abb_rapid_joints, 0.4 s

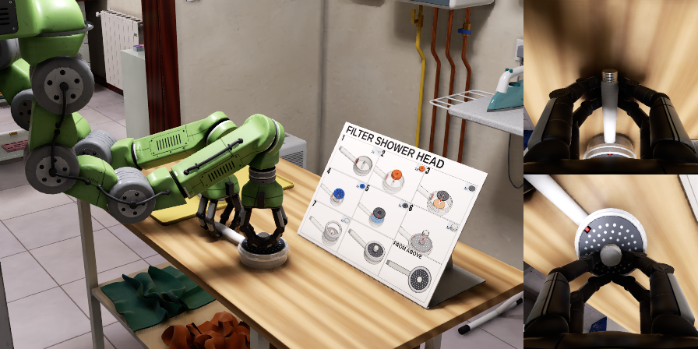R joints 16 -13 58 69 115 154 138, 467 -311 58, 0 0 -100, 77 -64 0, 25, tips 18 -19 147, 18 21 147, -18 8 143, -18 -6 143. L joints -40 28 8 73 127 139 -10, 469 -132 16, 0 0 -100, 100 5 0, 17, tips 19 15 146, 18 -19 146, -18 -18 146, -18 16 146. Torso joints 703. Base. Camera -371 -1481 806, 54 75 -38, 81 -58 0
T_ROB_R: MoveAbsJ [16.4,-12.6,58.4,69.3,115.0,153.9,138.2], vmax, fine, tool0;
T_ROB_R: g_MoveTo 24.5;
T_ROB_R: Set_thumb [18.0,-19.4,146.6];
T_ROB_R: Set_index [18.4,21.2,146.6];
T_ROB_R: Set_middle [-18.4,8.3,142.6];
T_ROB_R: Set_ring [-18.4,-6.5,142.8];
T_ROB_L: MoveAbsJ [-40.3,28.0,7.6,73.1,126.7,139.1,-9.8], vmax, fine, tool0;
T_ROB_L: g_MoveTo 17.3;
T_ROB_L: Set_thumb [18.6,14.7,146.0];
T_ROB_L: Set_index [18.4,-18.6,146.1];
T_ROB_L: Set_middle [-18.4,-18.0,146.1];
T_ROB_L: Set_ring [-18.4,15.9,146.0];
Set_torso [703.2];
Set_base [0.0,0.0,0.0];

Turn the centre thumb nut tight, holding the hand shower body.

T_ROB_R: MoveAbsJ [16.1,-12.4,56.8,71.6,112.9,156.4,149.5], vmax, fine, tool0;
T_ROB_R: g_MoveTo 9.6;
T_ROB_R: Set_thumb [19.0,-12.4,144.6];
T_ROB_R: Set_index [15.4,10.0,143.5];
T_ROB_R: Set_middle [-18.4,10.3,143.6];
T_ROB_R: Set_ring [-18.4,-8.5,143.8];
T_ROB_L: MoveAbsJ [-40.4,28.0,7.8,73.0,126.5,139.4,-9.9], vmax, fine, tool0;
T_ROB_L: g_MoveTo 2.7;
T_ROB_L: Set_thumb [18.6,-14.3,129.0];
T_ROB_L: Set_index [18.4,21.3,122.2];
T_ROB_L: Set_middle [-18.4,20.2,123.7];
T_ROB_L: Set_ring [-18.4,-17.3,128.7];
Set_base [0.0,-0.2,0.0];
